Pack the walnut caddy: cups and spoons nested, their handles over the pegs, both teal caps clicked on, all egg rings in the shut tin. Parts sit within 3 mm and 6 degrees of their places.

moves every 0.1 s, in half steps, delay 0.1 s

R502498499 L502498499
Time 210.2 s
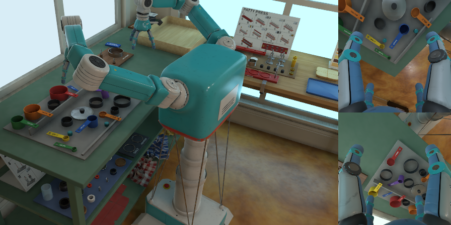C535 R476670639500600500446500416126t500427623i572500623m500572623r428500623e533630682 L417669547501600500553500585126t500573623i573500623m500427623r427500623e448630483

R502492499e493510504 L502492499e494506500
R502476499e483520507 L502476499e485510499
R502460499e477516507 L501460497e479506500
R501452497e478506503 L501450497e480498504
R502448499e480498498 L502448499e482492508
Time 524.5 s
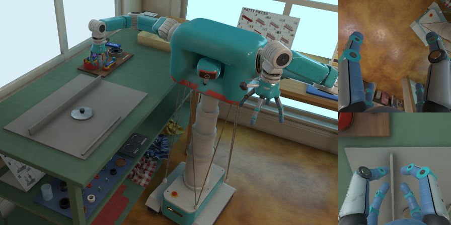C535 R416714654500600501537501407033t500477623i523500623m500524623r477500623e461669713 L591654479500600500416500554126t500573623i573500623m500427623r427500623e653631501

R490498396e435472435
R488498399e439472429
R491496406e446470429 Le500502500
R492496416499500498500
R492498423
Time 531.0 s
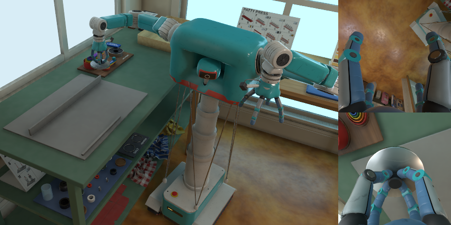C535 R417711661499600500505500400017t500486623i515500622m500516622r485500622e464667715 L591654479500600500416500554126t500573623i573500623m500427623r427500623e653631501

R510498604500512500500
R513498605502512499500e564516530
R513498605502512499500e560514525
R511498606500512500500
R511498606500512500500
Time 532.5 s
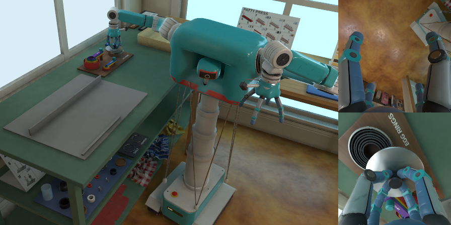C535 R425723734500600500477500403017t500486623i515500622m500516622r485500622e497678728 L591654479500600500416500554126t500573623i573500623m500427623r427500623e653631501

hold
hold
R501498523
R503500547
R503508562
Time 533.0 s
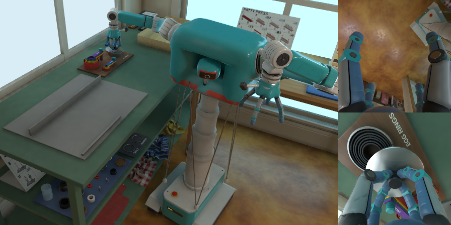C535 R425724736500600501477501403017t500486623i515500622m500516622r485500622e497678728 L591654479500600500416500554126t500573623i573500623m500427623r427500623e653631501

R502516565
R500526546502500499500
R499530523
R501528508
R501522502
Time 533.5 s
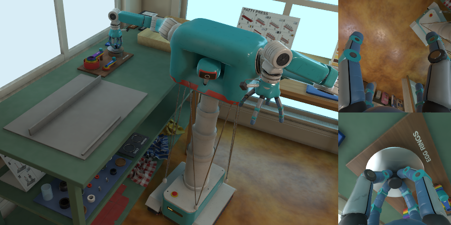C535 R425730749500600501477501403017t500486623i515500622m500516622r485500622e494678727 L591654479500600500416500554126t500573623i573500623m500427623r427500623e653631501

R500512500
R500502500
hold
hold
Rt500511494i484500491m500484492r515500492
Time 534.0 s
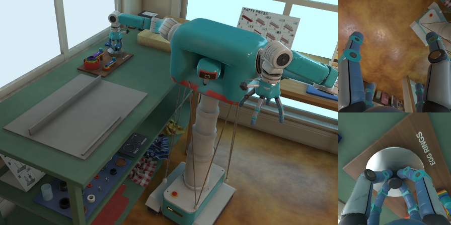C535 R425733749500600502477502403017t500486622i515500622m500516622r485500622e494679727 L591654479500600500416500554126t500573623i573500623m500427623r427500623e653631501

R501498502t500499500i499500500m500499500r501500500
Rt500498500i501500500m500501500r499500500
Rt500498500i502500500m500503500r498500500
Rt500497500i503500500m500503500r497500500
Ri503500500m500503500r497500500
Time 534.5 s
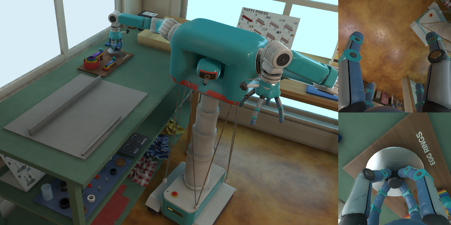C535 R425733749500600501477501403022t500483623i518500623m500518623r483500623e494679727 L591654479500600500416500554126t500573623i573500623m500427623r427500623e653631501

Rt500497500i503500500m500503500
Ri503500500
hold
Ri501500500r499500500
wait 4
R500500500
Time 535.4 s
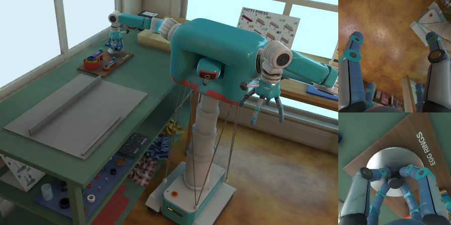C535 R425733749500600501477501403028t500480623i521500622m500521622r480500623e494679727 L591654479500600500416500554126t500573623i573500623m500427623r427500623e653631501

hold
Rt500501500
Ri499500500
hold
R500496500t500495500i504500500m500504500r495500500
R502480499t500484500i515500501m500515501r484500500
R500458500t500476500i523500500m500523500r477500500
R500432500t500474500i527500500m500527500r473500500
R499412498t500474500i528500500m500528500r472500500
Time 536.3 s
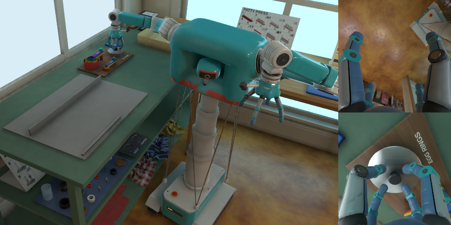C535 R426729749500600502477502403051t500467623i531500623m500532623r468500623e495677727 L591654479500600500416500554126t500573623i573500623m500427623r427500623e653631501

R502400499t500475500i527500500m500527500r473500500
R502396499t500483500i519500500
R500398500t500490500
R500404500
R501434502499496498500
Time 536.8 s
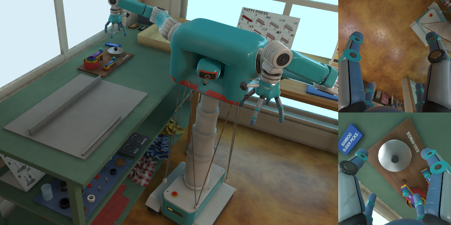C535 R426703749500600501477501403118t500434623i565500624m500566623r435500623e494664730 L591654479500600500416500554126t500573623i573500623m500427623r427500623e653631501

R501466502499494498500
R500486500500496500500
hold
hold
hold
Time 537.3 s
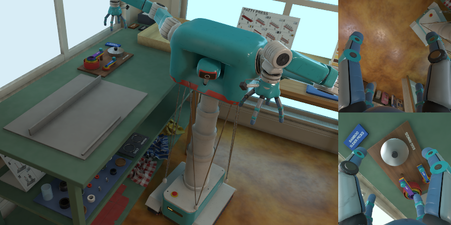C535 R426693749500600501480501402120t500433623i566500623m500567623r434500623e492659730 L591654479500600500416500554126t500573623i573500623m500427623r427500623e653631501

hold
hold
hold
hold
hold
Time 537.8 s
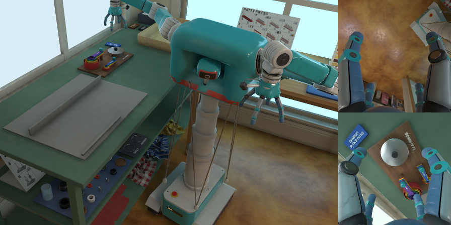C535 R426693749500600501480501402120t500433623i566500623m500567623r434500623e492659730 L591654479500600500416500554126t500573623i573500623m500427623r427500623e653631501

hold
hold
hold
hold
hold
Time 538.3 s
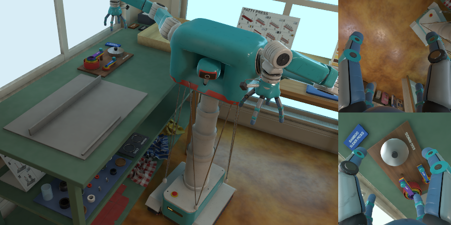C535 R426693749500600501480501402120t500433623i566500623m500567623r434500623e492659730 L591654479500600500416500554126t500573623i573500623m500427623r427500623e653631501

done
